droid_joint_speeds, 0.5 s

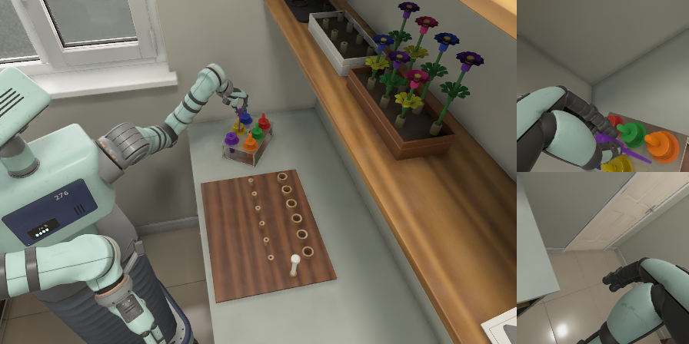R joints 126 34 -99 95 -115 79 -114, 480 38 364, 0 0 -100, 100 0 0, 81, tips 13 -10 103, 18 89 104, 3 90 105. L joints -33 35 94 115 90 -138 73, -38 692 270, 1 0 -100, -6 -100 0, 5, tips 13 -30 104, 18 -45 105, 3 -49 106. Torso joints 339. Base. Camera 800 37 1096, -50 45 -74, 66 75 1

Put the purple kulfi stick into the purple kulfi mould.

[0.00, 0.00, 0.00, 0.00, 0.00, 0.00, 0.00, 0.00, 0.000, 0.000, 0.000, 0.000, 0.000, 0.000, 0.000, 0.000, 0.000, 0.03, -0.16, 0.20, -0.15, -0.33, 0.18, -0.31, 1.00, 0.000, 0.003, 0.002, 0.000, 0.000, 0.000, 0.000, 0.000, 0.000, 0.001, 0.000, 0.000, 0.000]
